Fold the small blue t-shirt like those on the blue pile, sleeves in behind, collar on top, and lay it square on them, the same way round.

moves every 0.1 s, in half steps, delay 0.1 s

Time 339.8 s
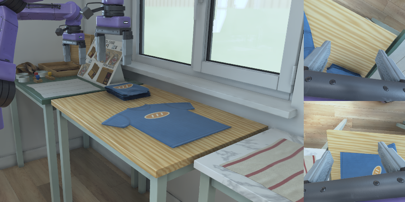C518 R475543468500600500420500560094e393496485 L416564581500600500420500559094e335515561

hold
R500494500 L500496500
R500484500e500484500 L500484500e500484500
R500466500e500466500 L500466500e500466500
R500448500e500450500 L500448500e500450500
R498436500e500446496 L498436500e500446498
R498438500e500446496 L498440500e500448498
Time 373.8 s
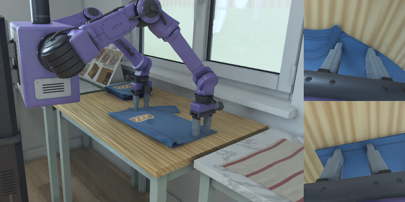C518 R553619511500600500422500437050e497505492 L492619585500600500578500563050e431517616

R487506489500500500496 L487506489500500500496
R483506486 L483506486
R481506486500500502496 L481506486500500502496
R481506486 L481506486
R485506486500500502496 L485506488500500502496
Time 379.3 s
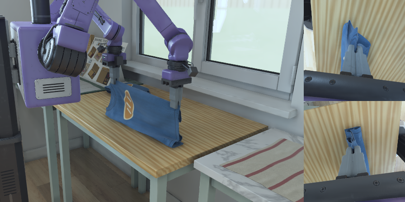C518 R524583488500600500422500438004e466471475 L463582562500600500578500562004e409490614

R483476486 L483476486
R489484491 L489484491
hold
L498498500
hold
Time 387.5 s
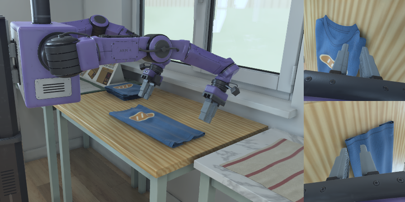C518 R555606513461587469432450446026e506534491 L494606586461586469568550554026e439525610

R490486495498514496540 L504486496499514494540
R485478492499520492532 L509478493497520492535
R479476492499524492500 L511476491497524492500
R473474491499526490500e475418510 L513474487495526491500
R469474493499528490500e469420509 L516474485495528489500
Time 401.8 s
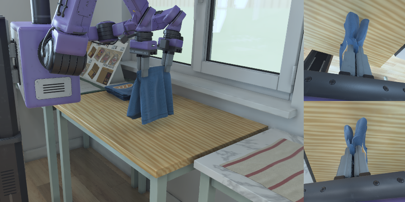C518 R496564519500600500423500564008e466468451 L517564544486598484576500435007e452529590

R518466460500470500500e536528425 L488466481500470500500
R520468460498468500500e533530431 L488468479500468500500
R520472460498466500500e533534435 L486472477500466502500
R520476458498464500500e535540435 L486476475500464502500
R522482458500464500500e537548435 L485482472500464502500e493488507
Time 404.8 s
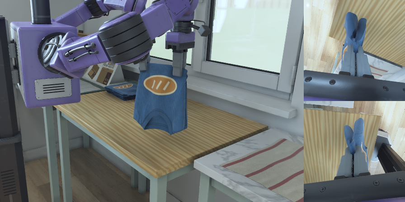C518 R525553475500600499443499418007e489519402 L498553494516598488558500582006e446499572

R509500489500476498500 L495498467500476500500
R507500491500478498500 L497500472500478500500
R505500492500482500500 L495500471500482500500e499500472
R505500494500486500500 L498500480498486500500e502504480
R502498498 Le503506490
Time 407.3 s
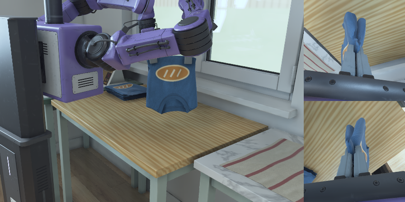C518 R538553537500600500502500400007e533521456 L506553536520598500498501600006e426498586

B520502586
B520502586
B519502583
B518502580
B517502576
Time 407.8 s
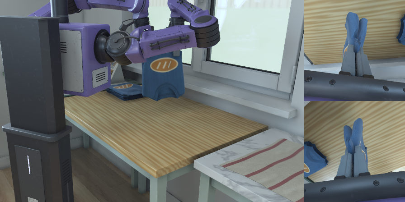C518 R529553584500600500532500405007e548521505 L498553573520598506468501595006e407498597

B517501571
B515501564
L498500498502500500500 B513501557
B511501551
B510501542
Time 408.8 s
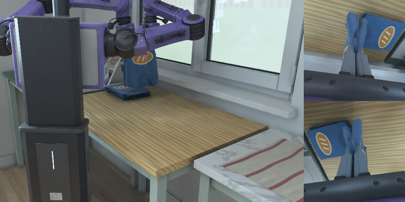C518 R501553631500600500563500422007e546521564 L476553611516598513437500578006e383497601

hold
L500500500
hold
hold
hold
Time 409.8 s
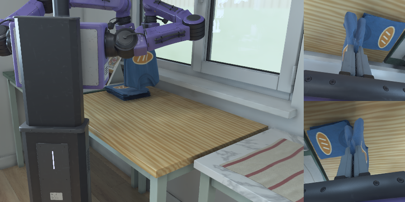C518 R501553631500600500563500422007e546521564 L476553610516598513437500578006e383497601

hold
hold
hold
hold
hold
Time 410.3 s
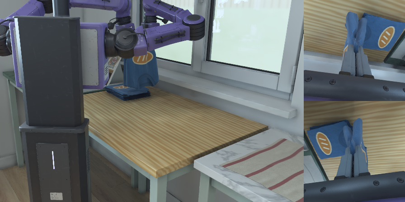C518 R501553631500600500563500422007e546521564 L476553610516598513437500578006e383497601

hold
hold
hold
hold
hold
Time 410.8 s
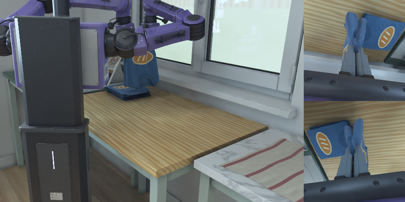C518 R501553631500600500563500422007e546521564 L476553610516598513437500578006e383497601

hold
hold
hold
hold
Le500506504
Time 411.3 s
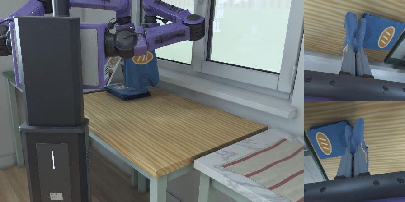C518 R501553631500600500563500422007e546521564 L476553610516598513437500578006e383497601

Le500522516
Le499540526
Le501552532
R500502498 L500502500e503550526
R504504496 L505504494e506536517
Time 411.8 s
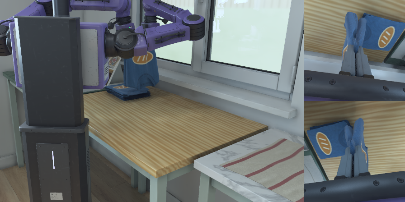C518 R501553631500600500563500422007e546521564 L476553610516598513437500578006e383503605

R509508491 L509510491e510518505
R513512489 L513512487498500498500
R515516487498500500500 L515516487
R517518488 L515516487496500498500e512516501
R515520487498500498500 L515520487496500498500e514524503
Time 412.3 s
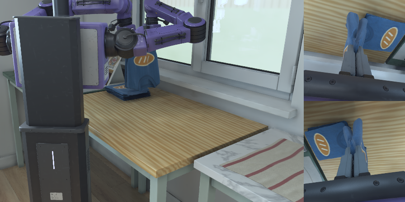C518 R503555629500600500563500422007e548524562 L478555608517598512437501578006e385508607

R515522487 L515522487e514530505
R515526489498500498500 L515526489496498496500e509534509
R515528491 L513530491e511542511
R513534495 L511534493496500496500e507546513
R508536499498500498500 L508536499496500498500e505542511
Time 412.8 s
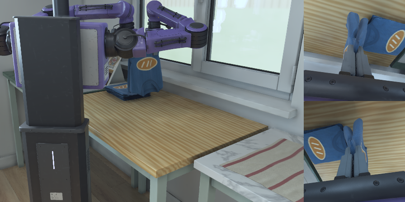C518 R507561627501600499563498422007e549529559 L481561606519598510437505577006e388515608

R504536504 L504536504496500498500
R497532510 L495532510496500498500
R490526517498498500500 L488526515496500496500
R484518522 L481518524496500496500
R477508528498500498500 L477510528494500495500
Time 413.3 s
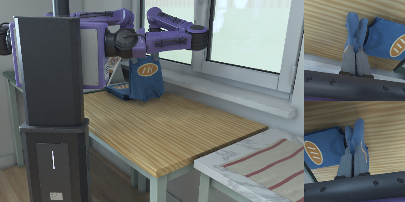C518 R508568628502600498563497422007e549531559 L482568607521598507437508578006e387522610

R473504531498500498500 L473504531
R473500531 L471502531496498498500e466516517
R473502531 L471502531496500498500
R475502530500500500500 L473502531496500498500
R477504528 L477502528496500498500
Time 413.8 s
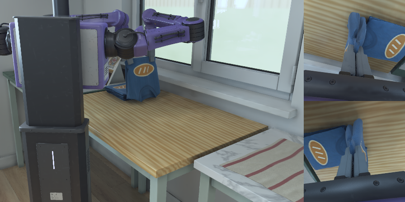C518 R502570634503600496563495422007e546523567 L476570614524597504438512577006e380525614

R479504526498500498500 L477504524496500498500
R479504524 L480506522496498498500
R482504522 L482506520
R484504520 L484506520496498498500
R486506517 L486506519
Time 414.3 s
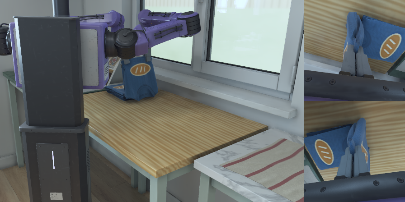C518 R498571640504600495563493422007e542517574 L472571619525597501438515577006e374527616

R488506515500500500500 L486504517496500498500
R491504513 L489504513
hold
hold
hold
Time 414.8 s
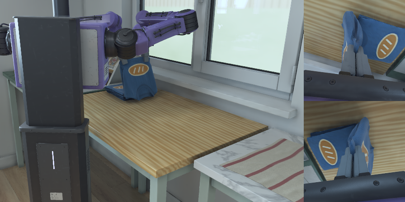C518 R495572644504600495562493422007e540515577 L469572623527596499438517577006e371529618

hold
hold
hold
R493504505 L495504506e498512502
R491508509 L491508509498500498500
R486514515 L486514515
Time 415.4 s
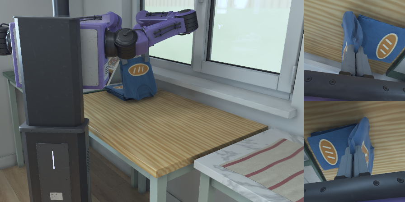C518 R495572644504600495562493422007e540515577 L469572623526596500438517577006e371529618

R486516519 L484516518
R484518520 L484518518498500498500
R484520520 L482520520
R482522522 L482522522496500498500
R479524524 L479524524
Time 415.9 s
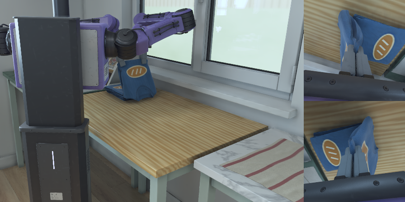C518 R492576648504600495562493422007e537515582 L466576627528596498439519577006e367533619

R477524526 L479524526496498498500
R477526526502500502500 L477526526
R477526526e492502515 L477526526496500496500e478530504
R479528526e483508528 L477528528e478532502
R477530528 L477530528496500498500
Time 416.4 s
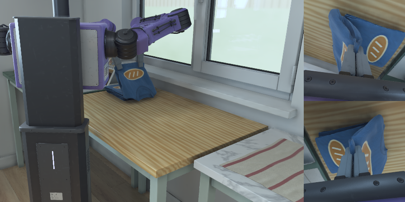C518 R487581653504600495562494422007e533514588 L461581632529596496439522576006e363537620

R477530528 L477530528496498498500
R477530528 L477530528
R479530528502500500500 L477532526496500498500
R479532526 L479532526
R479532526 L479532526496500496500
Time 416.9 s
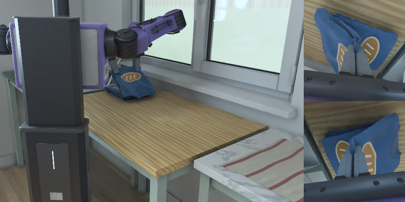C518 R482588659504600495562494422007e528516595 L456588639531595494439525575006e358543620

R479532524502498500500 L479530526e484526498
R479530524 L479530524e484530496
R480528522 L482530522498500498500
R482528522502500502500 L482528522496500498500
R484528520 L484528520
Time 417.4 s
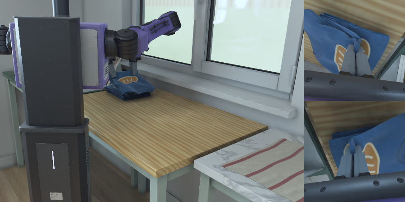C518 R478595665503600496563495422007e523518601 L452595644533594492440527575006e355548619

R484528520 L484526518496500498500
R486524519 L486526517498500498500
R486522517 L486524517
R488518515 L486520515498498498500
R489518511502500500500 L489516513
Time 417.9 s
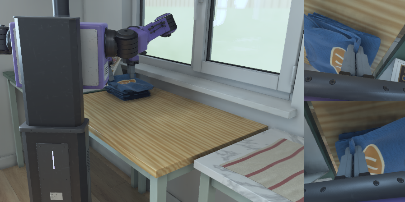C518 R475601670503600496563496422007e519521606 L448601648535593490441530575006e353552619

hold
L498504504
R500500500
hold
hold
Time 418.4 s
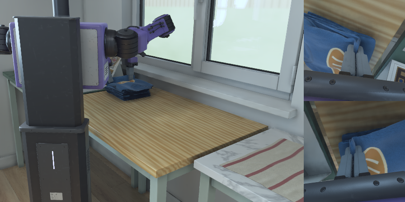C518 R473603671502600497562496422007e517522607 L447603650535593490440531574006e352553618

hold
hold
R496500504500500500529e500508502 L496500504500500500530
R491500509502500502500 L491500507
R487500511 L487498511
R487498511504500502500 L487498513
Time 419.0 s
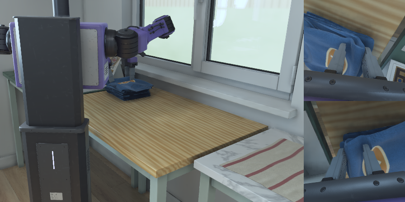C518 R472604672502600498562497422036e517523607 L446603651535593490440531574036e352553618

R489492509504500502500 L487492511
R493486507504500502500 L489488511e496502500
R493480505 L491480509
R496474504 L491476507
R496468500 L491468505
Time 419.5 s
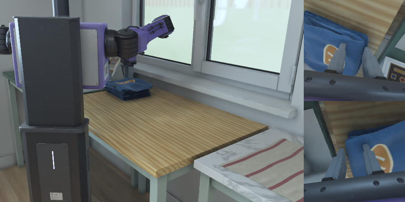C518 R470601674500600500562500422036e516523608 L444601653535593490440531574036e351553618

R498460498 L490460503
R498454496 L490454501
R499454494 L492452499
R499468494 L494468497e496488502
hold
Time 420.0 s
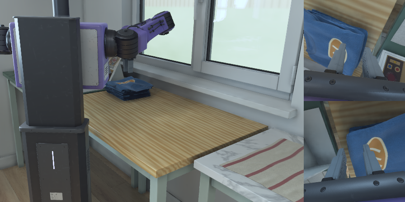C518 R470592673500600500562500422036e516518606 L442592654535593490440531574036e349547619

R500496500
L500500500
hold
R500498498500500502540 L500498500500502500540
R503492494500506502540 L500492498500502502540
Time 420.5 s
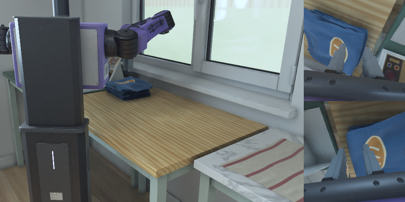C518 R470591673500600500562499422039e517517606 L442591654535593490440531574036e349547619

R507484489500512500540 L498486496502500504540
R512478483500518500500 L499480492502500504524
R514474479500522500500 L497476488503500506500
R515470475500526500500e523486476 L495474487503502508500
R517468472500528500500 L495472485503502508500
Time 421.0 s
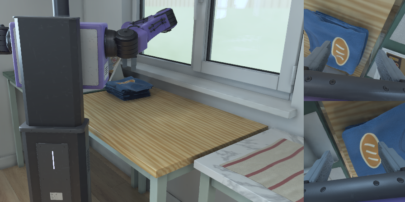C518 R472587670500600500553500415094e519515603 L441587652532594491440528575094e349544620

R519468468500530500500 L495470485501500508500
R520466464500532500500 L496468481501500508500
R520466458498534500500 L496468479503500510500e506472503
R525466454498534500500e516484478 L496468478503502510500e508474501
R527466450498536500500 L496468476503502510500e508474501
